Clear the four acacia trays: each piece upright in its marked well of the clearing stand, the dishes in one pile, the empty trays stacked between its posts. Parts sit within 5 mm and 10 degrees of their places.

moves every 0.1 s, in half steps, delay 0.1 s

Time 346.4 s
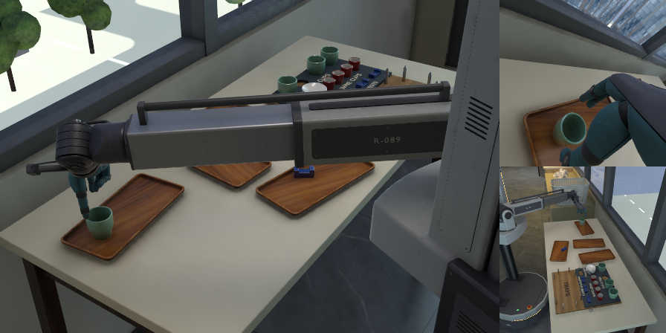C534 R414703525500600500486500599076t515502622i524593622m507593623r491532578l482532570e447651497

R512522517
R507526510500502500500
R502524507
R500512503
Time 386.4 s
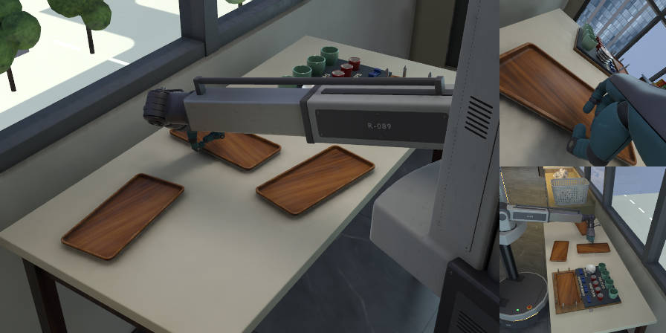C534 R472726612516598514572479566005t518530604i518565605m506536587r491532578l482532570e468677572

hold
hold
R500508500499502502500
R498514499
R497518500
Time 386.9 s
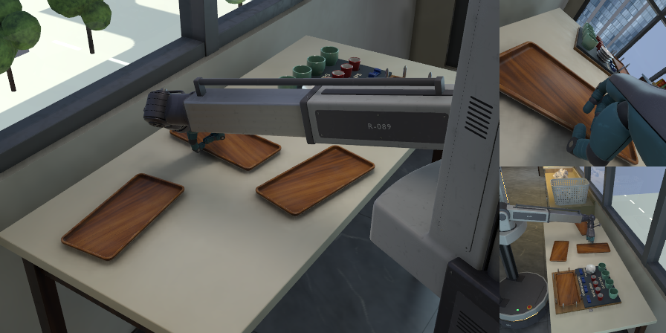C534 R472727612515598514573479566005t518530604i518565605m506536587r491532578l482532570e468678572

R498518499
R500518500
R500516500t500502500i500499500
R500512503t500505500i501495500
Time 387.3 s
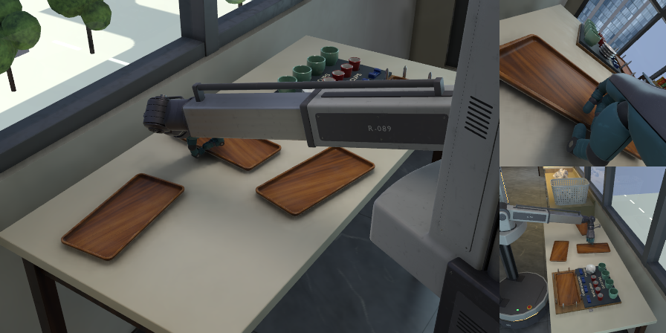C534 R472730612515598514573479566005t518530604i518565605m506536587r491532578l482532570e468681572

R500508503
R502506501i501495499
R502508501t500503500i500495499
Ri500495499
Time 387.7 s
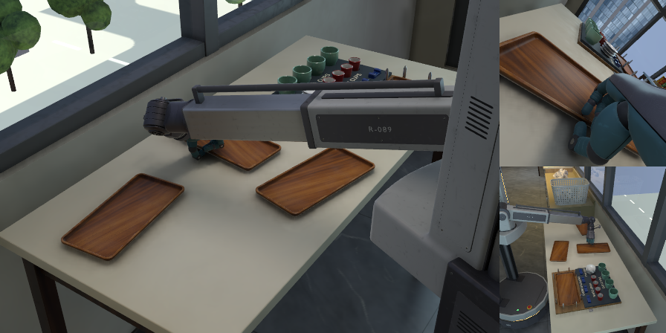C534 R472732611515598514573480566000t518534604i519560605m506536587r491532578l482532570e468682572

R502510501t500499500i501495499
Rt500498499i501496499
R500512503i501496499
Rt500505498i500497499m500500499
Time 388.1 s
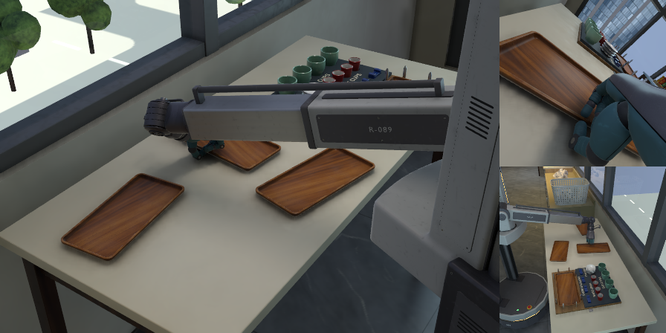C534 R472732612515598514573480565000t518534604i520555603m506536587r491532578l482532570e468682572

Rt502513494i502491494m500499496r500499496l501500497
R502510501t503521488i503485488m500498496l502499496
Rt503521487i504485488m500498496r500499496
Rt503522485i504484487m500498496r500499496l501499496
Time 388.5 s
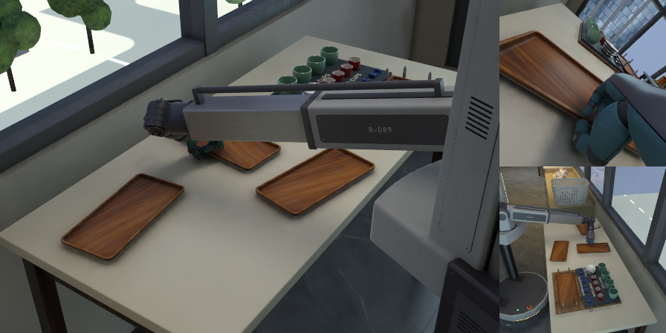C534 R472732611515598514573480566000t518538603i520552600m506534583r491531575l483531566e468682572

Rm500499496r500499496l501499496
Rm500499496r500499496l501499496
R502504504501500496500m500499496r500499496l501500496
R502500504506500492500m500499496r500499496l501500497
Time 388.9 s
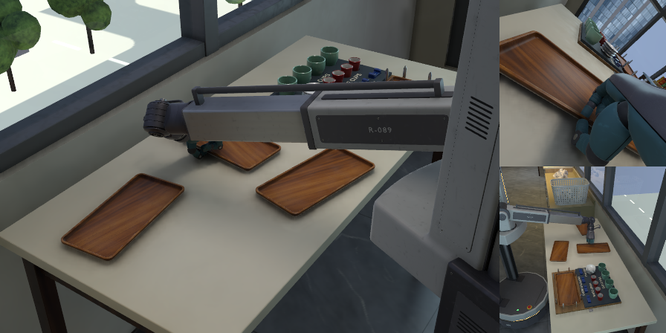C534 R472732611515598515572479566000t517538603i520553601m506533578r491530571l483530562e468682571

R502492504510500487500m500499496r500499496l501500497
R502484501512500484500i504483486m500499496r500499496l500500498
R500474500515500484500
R502464501516500482500i504482485m500500497r500500496l500501499
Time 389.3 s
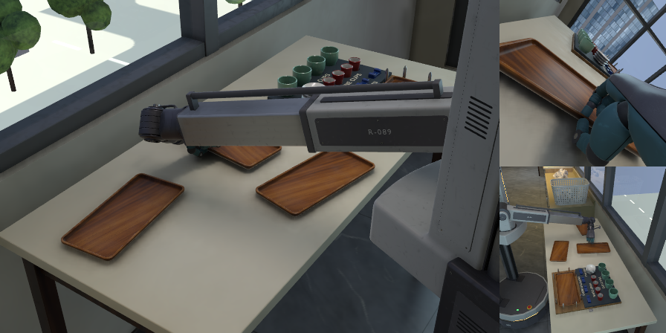C534 R472729612526594523569465563000t517539603i520553602m507532573r492528567l483530558e464685569

R505452506511500488500
R512444511505498496500i505481482m500501498
R526442525501492498500
R541442538501488498500
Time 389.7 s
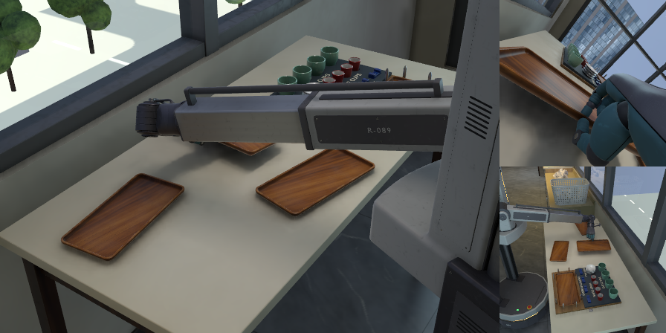C534 R475718615530591529566458563000t517539603i520554603m507533570r492528565l483531556e466678569

R562446557500484500500
R579452569500478500500
R591460575501472498500
R599468579503468500500
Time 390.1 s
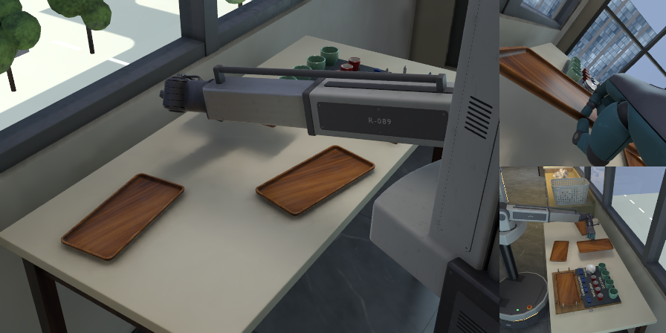C534 R488709626526591531557459571000t517539603i520554603m507533570r492528565l483531556e479670574

R606474579503466500500
R608478576503464500500
R607484570502462501500
R608486563502462501500
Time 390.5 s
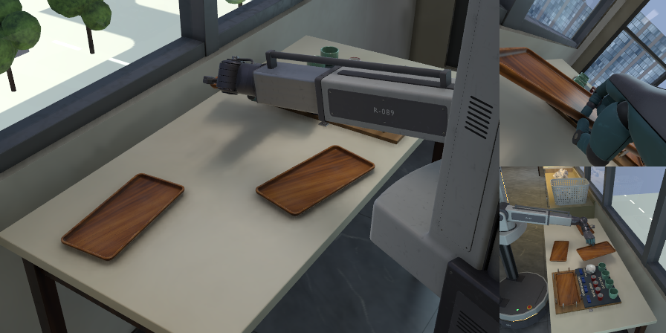C534 R512703645516591538534459584000t517539603i520554603m507533570r492528565l483531556e516664584

R605490556503464500500
R604492551503464500500
R604494545502462501500t504520486r500501498
R603496539502462501500
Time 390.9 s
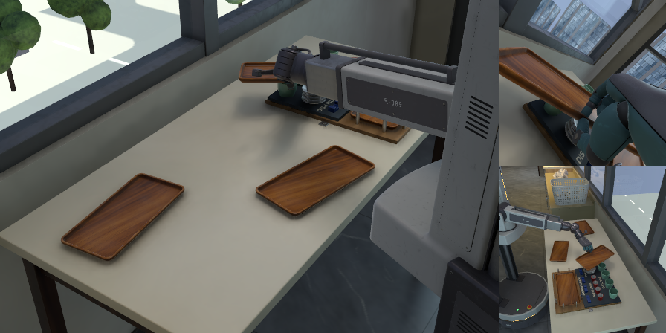C534 R534702655505591541510459591000t517539603i520554603m507533570r492529565l483531556e545662589

R604498535500462500500
R600500530500464500500
R590498523502468501500
R578498516502474501500
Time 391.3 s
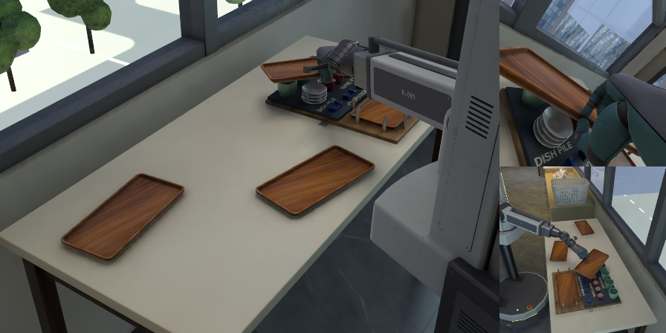C534 R552702661495591540489460591000t517539603i520554603m507533570r492529564l483531556e567662593

R572498514503476500500
R572500511503476500500
R571500508502474501500
R575500506500472500500
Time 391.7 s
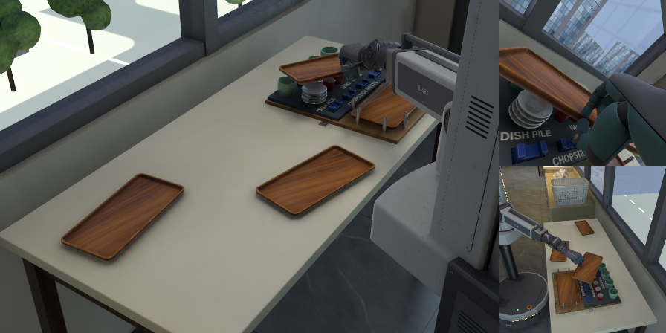C534 R568702663488591539473459587000t517539603i520553603m507533570r492529564l483531556e587662596

R589500504500468500500
R604500501502466501500
R614502495502464501500
R616504492502462501500
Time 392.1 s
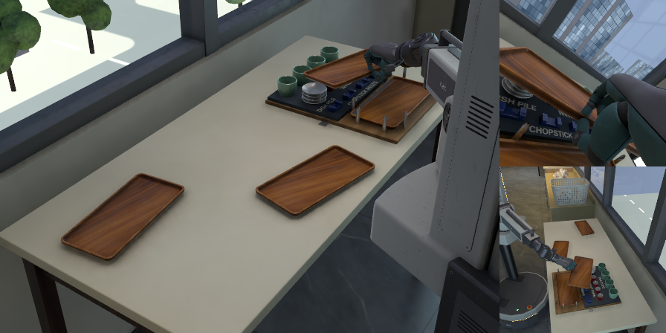C534 R588702664478591536453458578000t517539603i520553603m507533570r492529564l483531556e609663601

R611510488500466500500
R600514487500470500500
R581520485500476500500t504519487i505481481
R561524488498482499500
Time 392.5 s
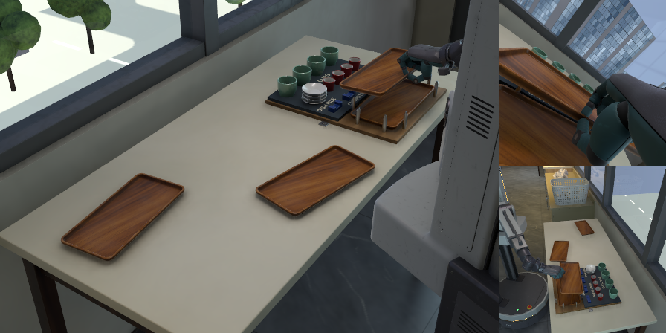C534 R611704661470590531437457564000t517539603i520553603m507533570r492529564l483531556e636665606

R535526494498490499500
R514524498
R504516498498498499500
hold
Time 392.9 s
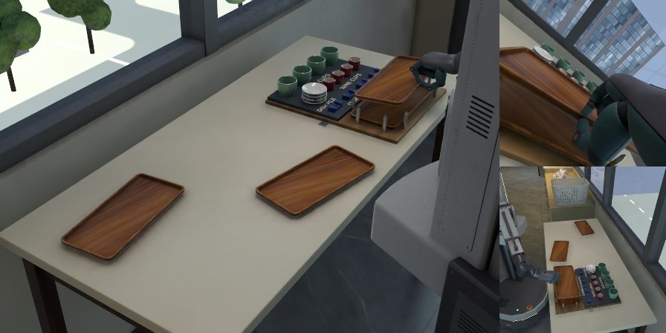C534 R618709659469591528432458560000t517539603i520553603m507533570r492529564l483531556e646669608

hold
hold
hold
hold
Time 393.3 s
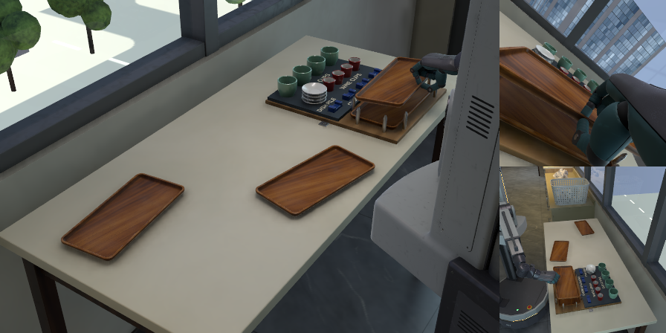C534 R618710659469591528432459560000t517539603i520553603m507533570r492529564l483531556e646669608

R496498502
hold
R496498502
R497498500500500503500
hold
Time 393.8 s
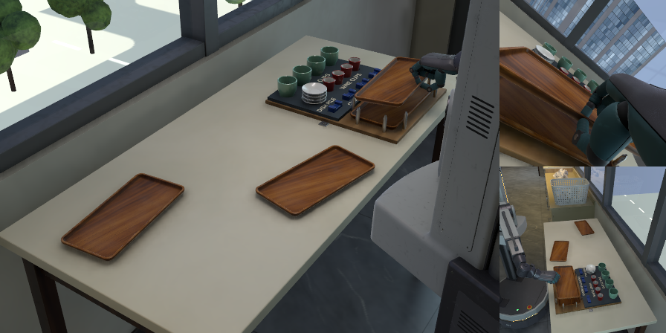C534 R617709659469591528432459560000t517539603i520553603m507533570r492529564l483531556e646669609

R499500502
R496506505502500501500
R494512505503500502500
R495526504
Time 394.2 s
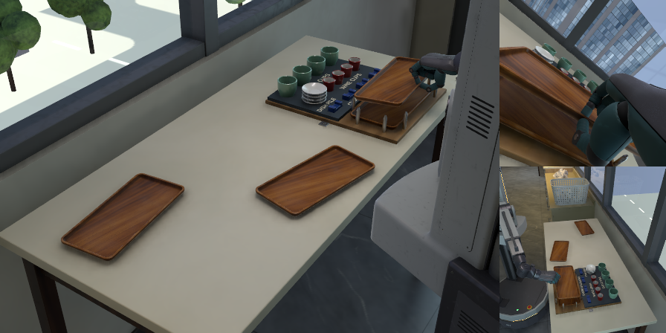C534 R617710659468591528432458560000t517539603i520553603m507533570r492529564l483531556e646670609

R498534503
R499532502
R500526500
R500522500498500499500t504519488i505481480
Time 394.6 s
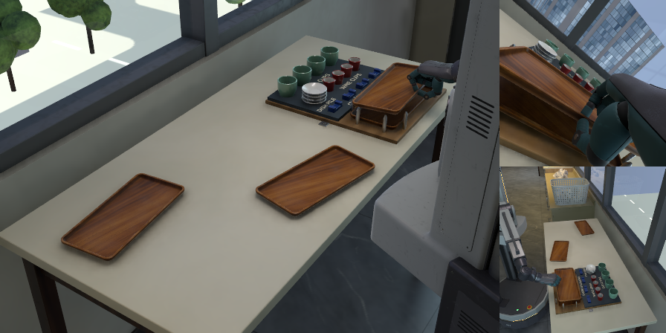C534 R616716660467590529433456560000t517539603i520553603m507533570r492529564l483531556e646676609

R499522502
R497522500
R497520500498500499500
R499516502492500491500
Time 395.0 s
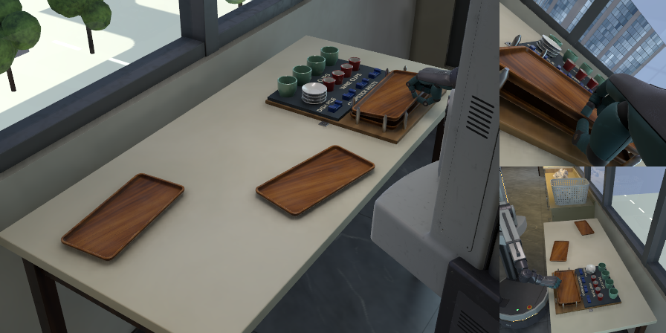C534 R616721660468590528432457560000t517539603i520553603m507533570r492529564l483531556e645680610

R499512502486500485500
R499510502486500482500
R499508502486500482500
R499504502488500486500
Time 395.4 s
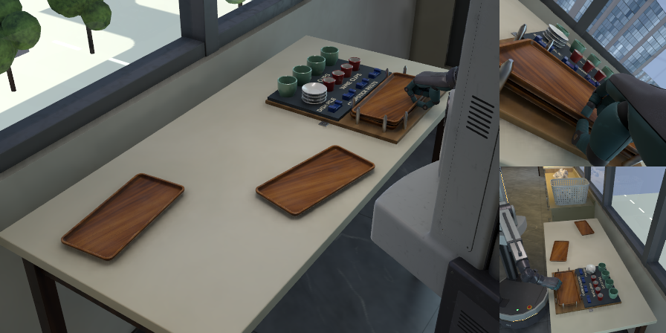C534 R617725660477595521429469563000t517539603i520552601m507533570r492529564l483531556e643678612

R500504500490500490500
hold
Rt504520486i505483483
hold
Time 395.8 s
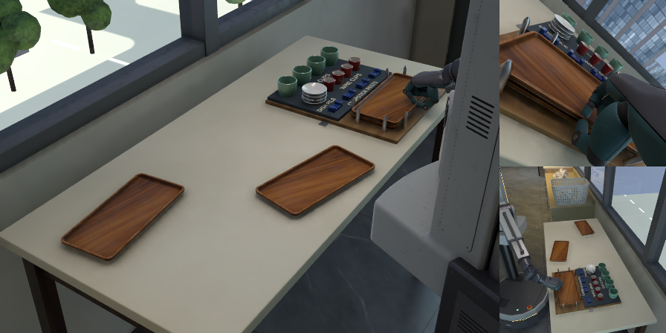C534 R617725659484598514427479565000t517538604i520552601m507533570r492529564l483531556e641675614

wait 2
R499502502498500499500t503516490i504486488r500500499
R499500502t501506497i501495496
Rt500499500i500501500r499500500l499500500
Rr499500500l500500499
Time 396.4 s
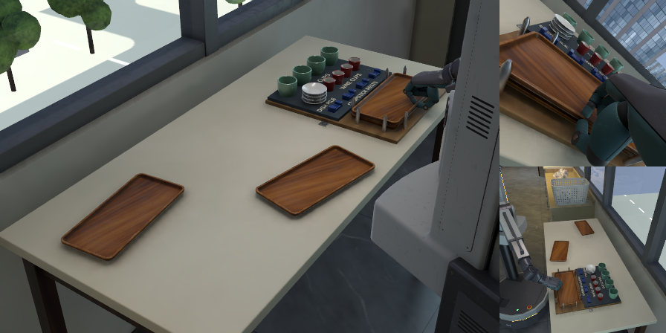C534 R617725659484598513427479565000t517538604i520553602m507533570r492529564l483531556e641675614

Rt500499500r500500499l501500500
Rt500499500i500500499r501500500l501500500
R497498500t500497499i499502500
R497494500t500493500i499508502m500500504r500500503l500500502
R499484502t499490499i498511503m500501506r499501506l500500508
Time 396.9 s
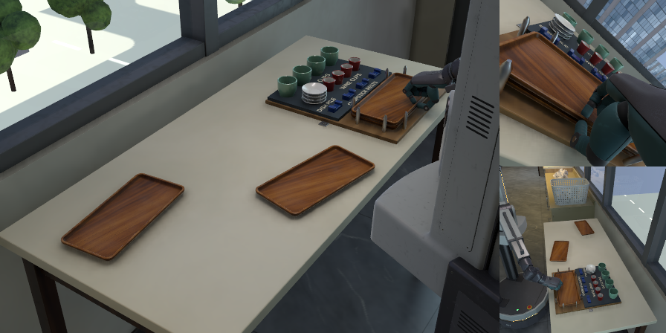C534 R617725659484598513427479565000t517535605i520555602m507533570r492529565l483531556e641675614

R497472500t500499500i499504502m500502511l500499509
R488464499t500499500i499503501m500502507l500500506
R474460498500502500500t501501500m500503505r500501503
R452464494500504500500t501500500m500501503r500501503l500501502
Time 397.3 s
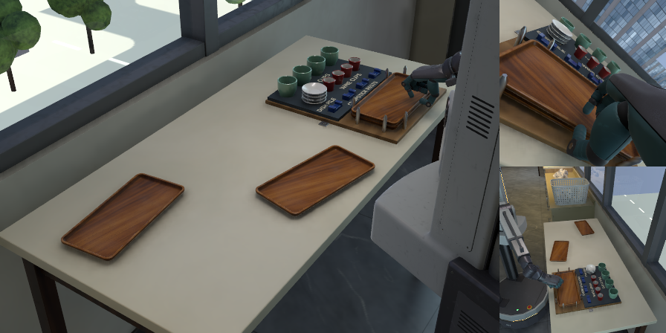C534 R616720659484598513427479565004t517530604i518563604m507534580r492530571l483530563e640671614

R431474489500506500500t500501500m500501503r500501503l500501502
R405482484500506500500r500501503l500501502
R384486481500508500500m499501502l500501502
R374492478500510500500m499501502r500500503l500501505
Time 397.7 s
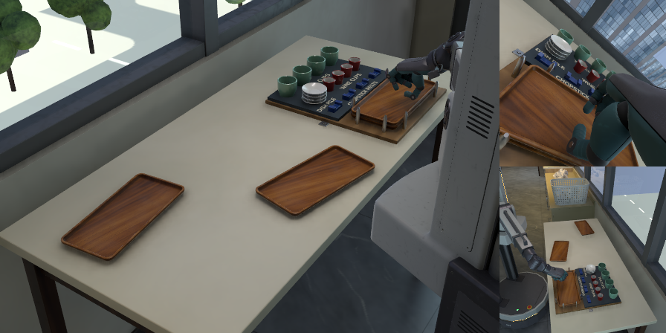C534 R602714657485598514429480568005t518530604i518565605m507536583r492531575l482531566e627665610

R371496479502512501500
R371500479502512501500m500500502l500501502
R370502477500510500500l500500501
R372506477500510500500l500500501
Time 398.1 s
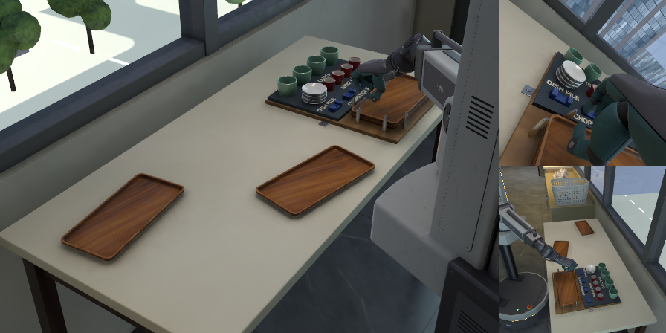C534 R575713652487598515435480573005t518530604i518565605m506536585r492531578l482532570e603664602

R376508479502510501500m500500501
R390514483502508501500
R406520485499508502500
R430526487
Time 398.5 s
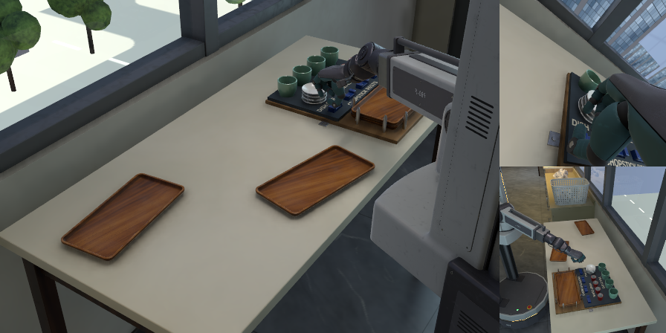C534 R546715647488598517441480578005t518530604i518565605m506536587r492531579l482532570e576666596

R447530490
R471532496502502501500
R488530499
R499516502
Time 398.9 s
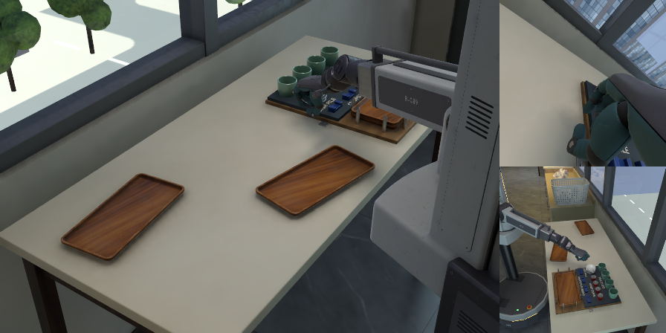C534 R537721645488598517443480579005t518530604i518565605m506536587r492531579l482532570e570670594

hold
hold
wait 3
R502502501
hold
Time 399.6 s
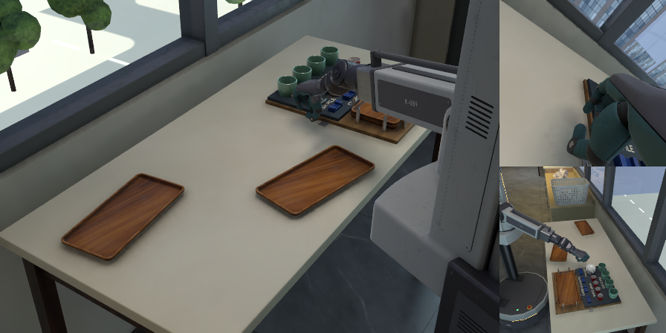C534 R537723645488598517443479579005t518530604i518565605m506536587r492531579l482532570e570672594

hold
hold
B497501500
B490504500
B480508499
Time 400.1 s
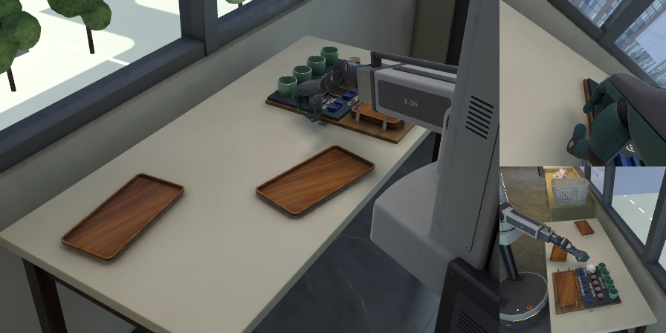C534 R537723645488598517443479579005t518530604i518565605m506536587r492531579l482532570e570672594

B469512499
R502496497500500500500 B459515499
B451518499
B445521499
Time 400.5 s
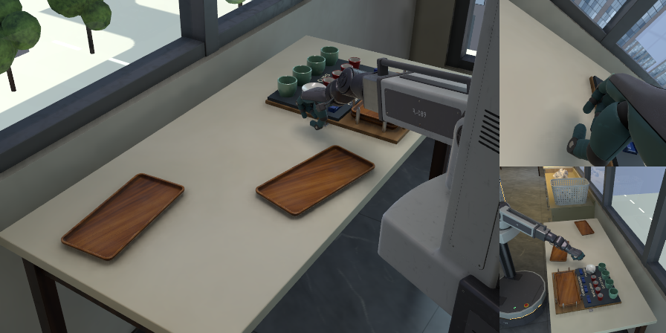C534 R540723632488598517443480580005t518530604i518565605m506536587r492531579l482532570e573672581

B441523499
B438524499
B438524498
B439523498
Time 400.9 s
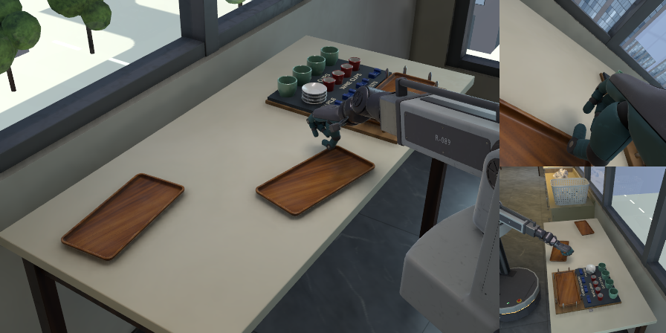C534 R545723606488598517443479580005t518530604i518565605m506536587r492531579l482532570e578672555

B443522499
B448520499
B456517499
B465513499
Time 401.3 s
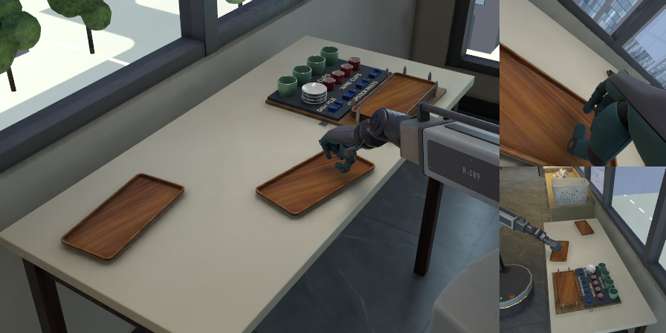C534 R551723580488598517444479580005t518530604i518565605m506536587r492531579l482532570e583672529

B475510499
B486506500
hold
hold
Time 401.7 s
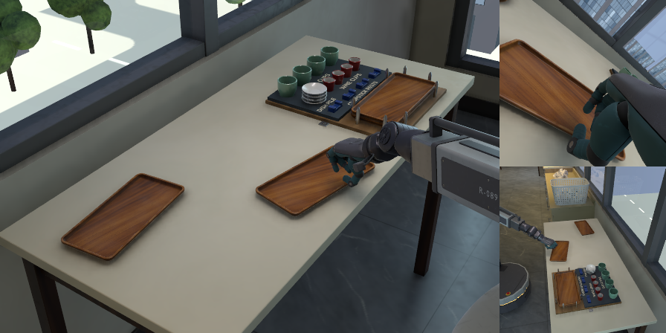C534 R553723568488598517444479580005t518530604i518565605m506536587r492531579l482532570e585672518

hold
hold
hold
hold
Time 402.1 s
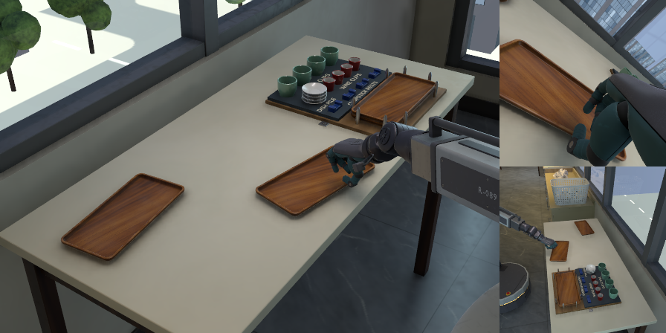C534 R553723568488598517444479580005t518530604i518565605m506536587r492531579l482532570e585672517

hold
R497504498
R493508492
R491512488500498500500
R491514488
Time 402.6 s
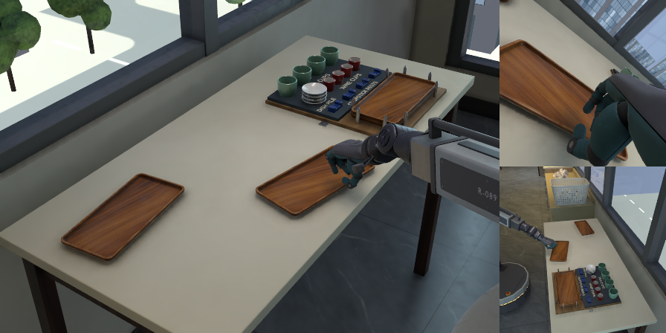C534 R552724568488598517444479580005t518530604i518565605m506536587r492531579l482532570e585673517

R492520491
R495526494
R497528498
R498524499t500502500i500499500
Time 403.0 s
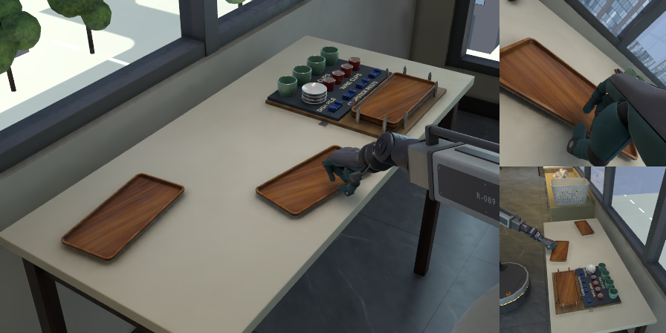C534 R551728565488598517443479580005t518530604i518565605m506536587r492531579l482532570e584676515

R499516502t500505500i501495500
R500510500
R500508500i501495499
Rt500502500i500495499
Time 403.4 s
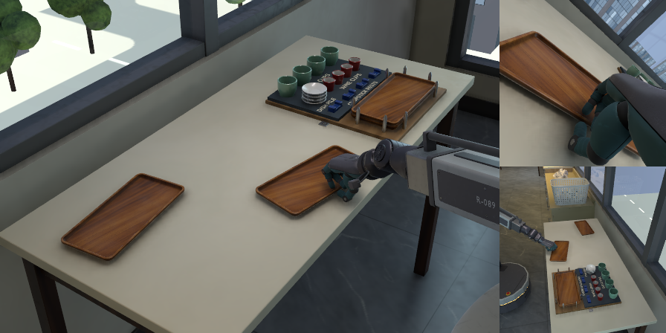C534 R551731565488598517443479580000t517534604i519561605m506536587r492531579l482532570e584679515

R500506503t500502500i500495499
R500508503t500503500i500495499
R500508503500498500500t500504500i501496499
Rt501503497i501496498m500500499r500500499
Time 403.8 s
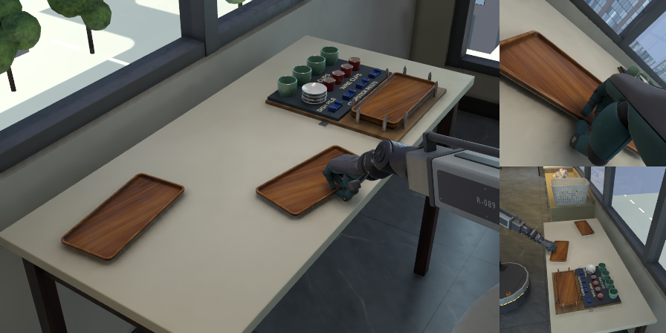C534 R551732565488598517443479580000t517536605i519557603m506536587r492531579l482532570e584680515

R500508500t502511492i502490493m500499496r500499496l501499497
Rt503519486i504484488m500498496l501499496
R499506502t503519486i504484488m500498496r500499496l502499496
Rt503520486i504483488m500498496r500499496l502499496
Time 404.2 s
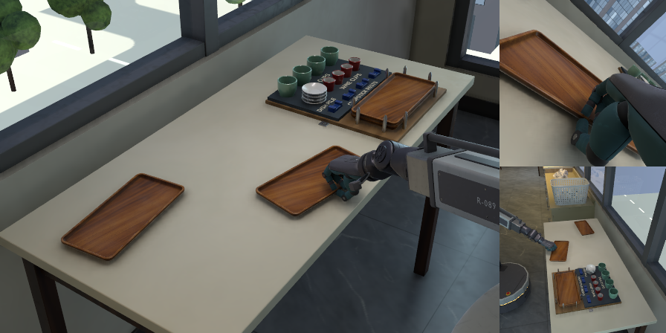C534 R551732565488598517443479579000t518539603i520553601m506535584r492531576l482531568e584680515

Rt503521485i504483488m500498496r500499496l501500496
Rm500499496r500499496l501499496
Rm501499496r500499496l501499496
R499502502503500502500m501499496r500499496
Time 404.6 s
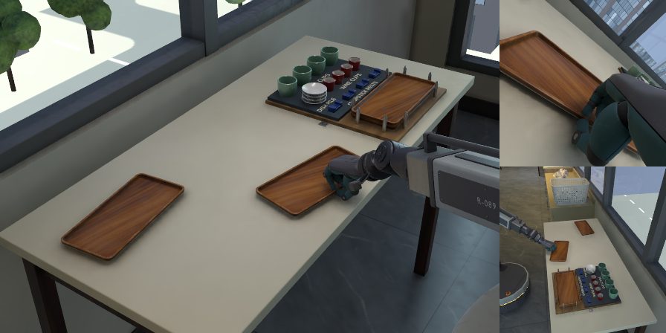C534 R551732565487598517443479579000t517539604i520553601m506533579r492529572l484531562e584680515

R500498500508500506500i504483487m500499496r500499496l500500498
R500490500511502508500m500499496r500499496
R500482503516502509500
R500474503520500513500i504483485m500500497r500500497l500501499
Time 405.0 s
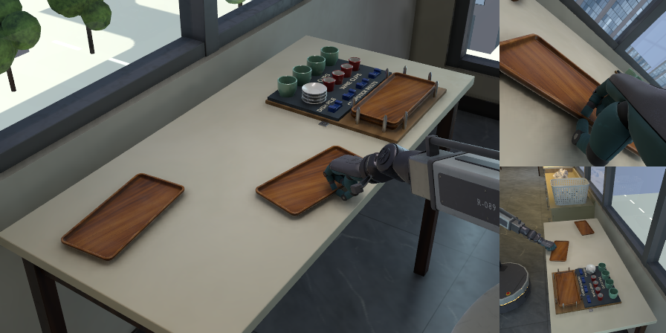C534 R550731565484596522444473578000t517539604i520553602m507532574r492528568l484530559e585681513

R502466501519500514500
R505456504513500510500
R510446510t504520485m500501498r500500497l500501499
R522444521502498501500
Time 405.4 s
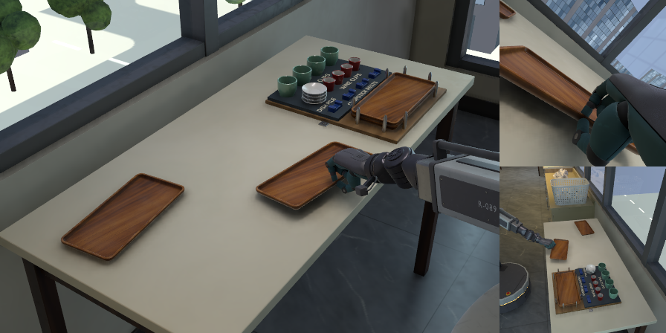C534 R550724566476591534447459574000t517539603i520554603m507532571r492528566l483531557e588680509

R532444534
R547450550500496500500
R560456563500494500500
R572464574500492503500i505482483r499501499
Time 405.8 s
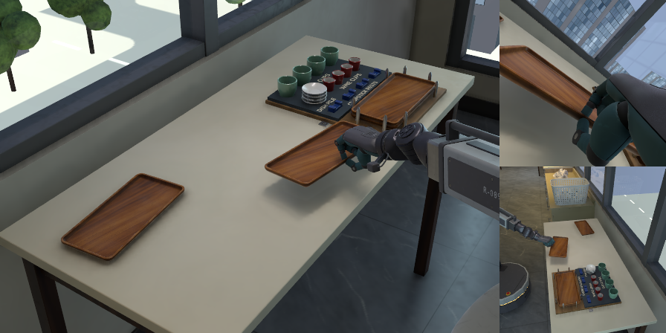C534 R557712572476591533445459573000t517539603i520554603m507533570r492528564l483531556e594671515

R582468581502492501500
R585476586502490501500
R587482587500490500500
R585486586500490500500
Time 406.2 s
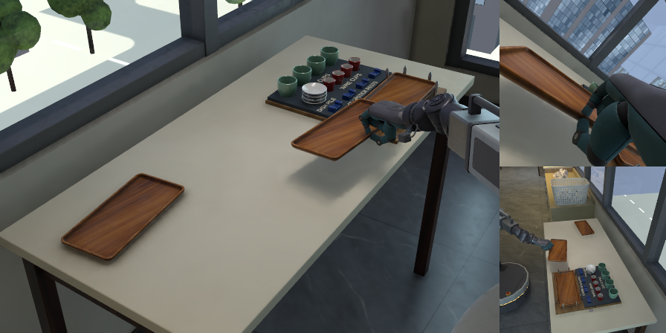C534 R574706589473591532441458569000t517539603i520554603m507533570r492529564l483532556e609666532

R587488587502492501500
R587492587502492501500
R585494583502492501500
R575496576503494500500t504519486r500500499
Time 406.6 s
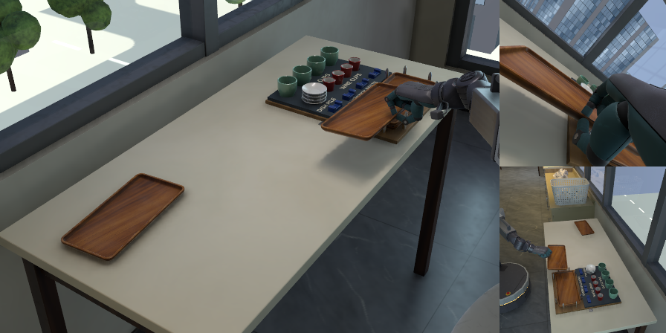C534 R592704608470591529436458564000t517539603i520554603m507533570r492529564l483532556e626665553

R567498567500494500500
R555500556500496500500
R544502545500496500500
R528506529
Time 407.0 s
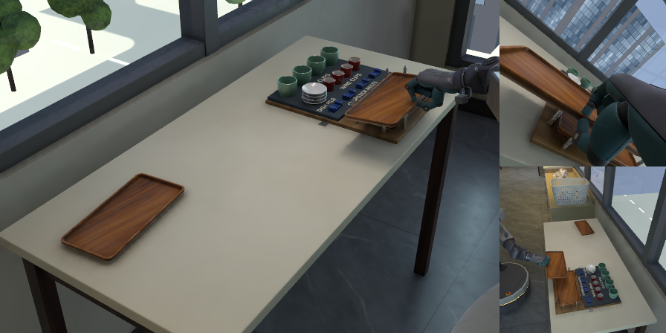C534 R607703622469591528433458561000t517539603i520554603m507533570r492529563l483532556e640665570

R517510518
hold
R502502501
Rt504519487i505482482
